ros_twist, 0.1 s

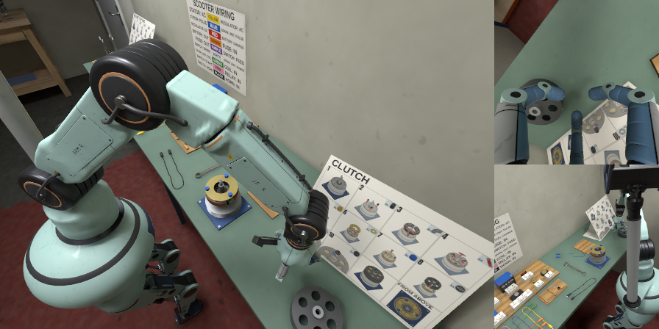R 332 -418 105, 0 2 -100, 95 30 1, 39, tips 0 -27 132, 24 14 132, -23 14 132. Base. Camera 109 -535 736, 41 55 -73, 79 -61 -2

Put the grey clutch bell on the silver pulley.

twist: {linear: {x: -0.023, y: -0.256, z: -0.058}, angular: {x: -0.02, y: 0.05, z: 0.11}}
gripper: {position: 0.039}
thumb: {thumb_x: 0.000, thumb_y: 0.000, thumb_z: 0.000}
index: {index_x: 0.000, index_y: 0.000, index_z: 0.000}
middle: {middle_x: 0.000, middle_y: 0.000, middle_z: 0.000}
cmd_vel: {linear: {x: 0.000, y: 0.000}, angular: {z: 0.00}}
